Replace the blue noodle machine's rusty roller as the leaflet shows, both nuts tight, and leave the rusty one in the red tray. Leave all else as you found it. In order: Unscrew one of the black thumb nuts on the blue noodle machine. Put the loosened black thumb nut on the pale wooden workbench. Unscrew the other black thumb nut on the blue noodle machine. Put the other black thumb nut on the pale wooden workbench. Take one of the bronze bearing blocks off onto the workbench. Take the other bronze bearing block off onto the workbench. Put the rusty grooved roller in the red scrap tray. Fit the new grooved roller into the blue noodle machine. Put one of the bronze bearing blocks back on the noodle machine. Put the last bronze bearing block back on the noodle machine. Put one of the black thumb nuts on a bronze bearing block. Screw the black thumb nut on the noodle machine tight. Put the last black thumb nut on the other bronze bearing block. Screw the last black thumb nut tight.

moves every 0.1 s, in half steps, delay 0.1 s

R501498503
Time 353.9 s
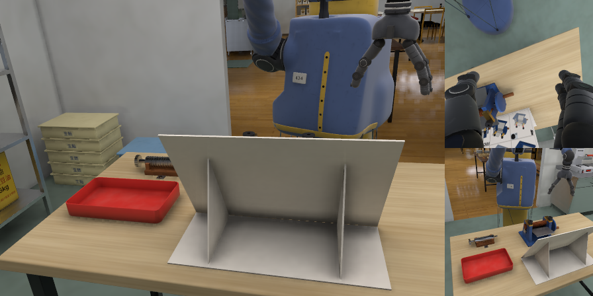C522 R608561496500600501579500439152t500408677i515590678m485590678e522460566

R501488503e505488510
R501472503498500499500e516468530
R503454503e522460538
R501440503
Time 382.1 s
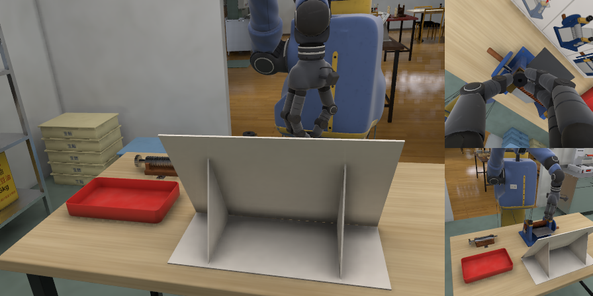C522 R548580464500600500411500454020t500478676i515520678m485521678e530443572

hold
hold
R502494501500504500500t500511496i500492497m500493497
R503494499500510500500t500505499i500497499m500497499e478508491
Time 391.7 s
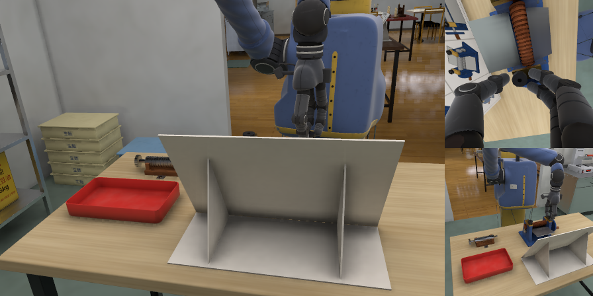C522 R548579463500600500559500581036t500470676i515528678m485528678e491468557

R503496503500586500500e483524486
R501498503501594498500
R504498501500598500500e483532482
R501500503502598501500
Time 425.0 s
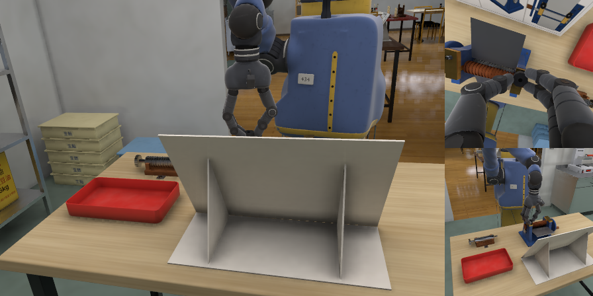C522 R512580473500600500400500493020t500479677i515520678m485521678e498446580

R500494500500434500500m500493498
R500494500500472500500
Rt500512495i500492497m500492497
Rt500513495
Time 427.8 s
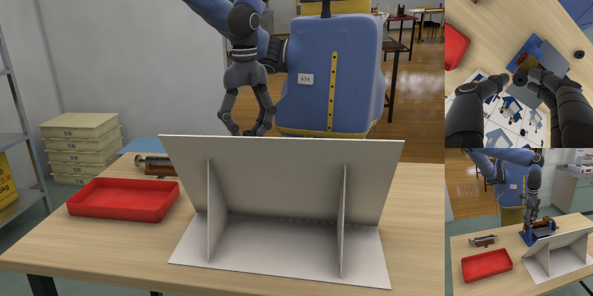C522 R511579472500600500596500529036t500470677i515528678m485528678e464475571

R503498503501596498500
R503498503500596500500
R503500503500592500500e491522489
R504498501500588500500e499506496
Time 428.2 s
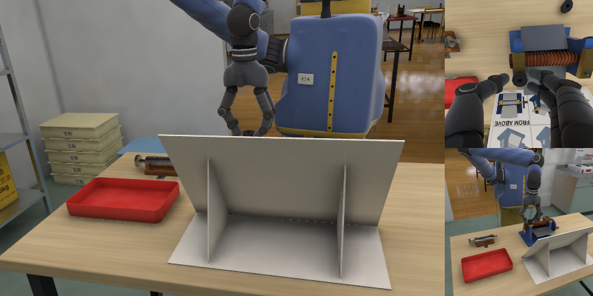C522 R511579472500600500590500457036t500470677i515528678m485528678e460481569

R506496502500584500500e506492500
R503496503500584500500
R503496503500584500500e492516493
R502500501501580498500e497508497
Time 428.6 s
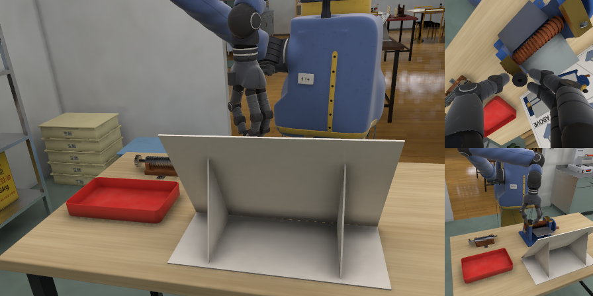C522 R511579473500600500552500414036t500470677i515528678m485528678e460481569

R504498501501552498500
R504496501500518500500
hold
hold
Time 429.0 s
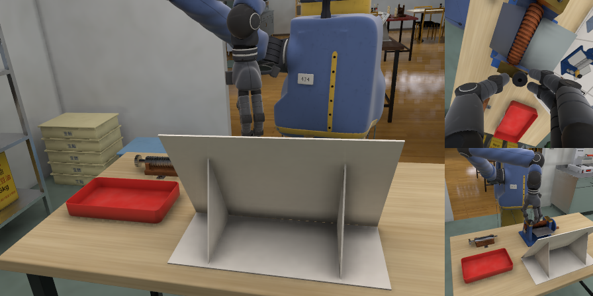C522 R511579473500600500515500401036t500470677i515528678m485528678e459482569

Rt500504500i500497500m500497500
Rt500506500i500496500m500495500
Rt500506500i500496500
Rt500506500i500496500m500495500
Rt500501499i500496500m500495500
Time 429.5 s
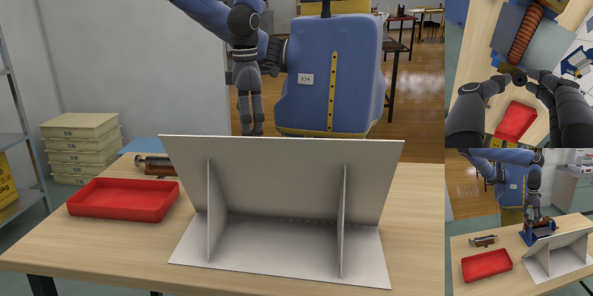C522 R511579473500600500515500401027t500475677i515525678m485524678e459482569

Rt500500499i500496500
Rt500509497i500495499m500495499
Rt500519493i500489496m500490496
R503498503500498500500t500528488i500483493m500483493e504496501
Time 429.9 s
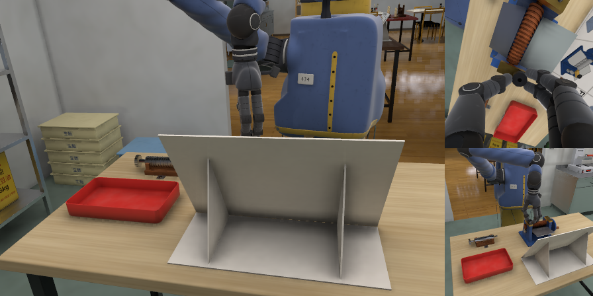C522 R511579473500600500515500401022t500477676i515522678m485520678e459482569

R504496501500478500500t500524490m500484494e519472508
R503496499499456502500t500522491i500484494
R503496499499432502500t500521492m500486495
R503496499500412500500t500520492i500486495m500487495
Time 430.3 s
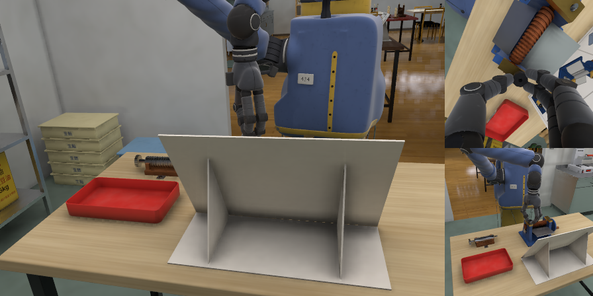C522 R511580473500600500538500407019t500479676i515521677m485520677e462477570

R503496499500404500500e515480507
R503496499500404500500t500519493i500487496m500488496
R504496499499404502500t500518493
R504496499499402502500m500489496e521476507
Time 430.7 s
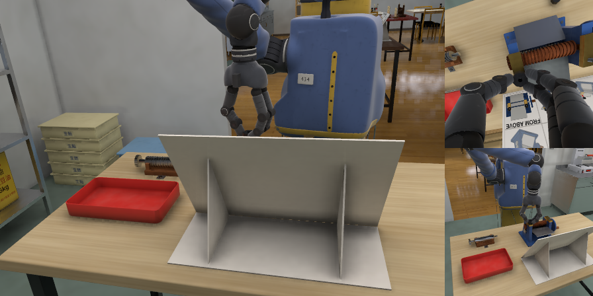C522 R511580473500600500585500448020t500478676i515521677m485520677e465473572

R504496499500402500500t500517493i500488496
R504496499500404500500m500490496e521476507
R504496499498404499500t500517494i500489496
R504494499499404502500e525474508
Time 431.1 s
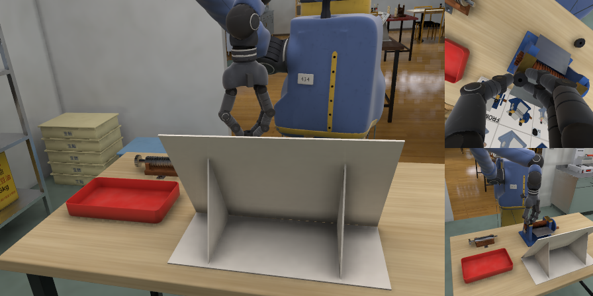C522 R511580472500600501598500520020t500478676i515521678m485520677e470467574

R504496499499402502500
R506496500499400502500e529474507
R504494501500400500500t500516494
R506494502500400500500e533474508
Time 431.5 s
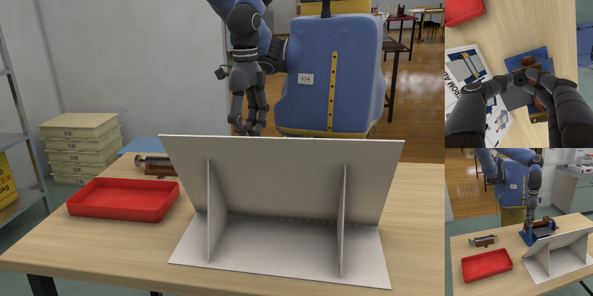C522 R511579472500600500557500582020t500479676i515522678m485520677e477461575

R506496502500400500500t500515494m500490497
R506494502498398499500
R504494501498398499500e536474507
R503494503499398502500
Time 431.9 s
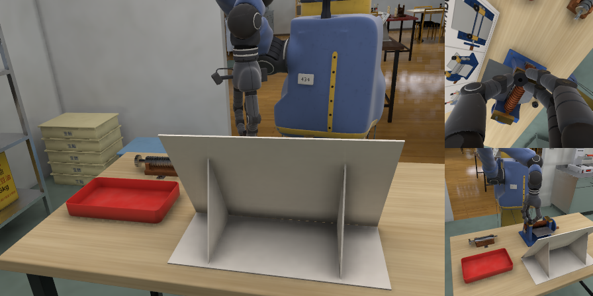C522 R512579472500600500473500596020t500479676i515522678m485520678e484455577

R504494501499396502500
R503494503500394500500
R503494503498396499500e542476505
R501494503497400501500t500514495
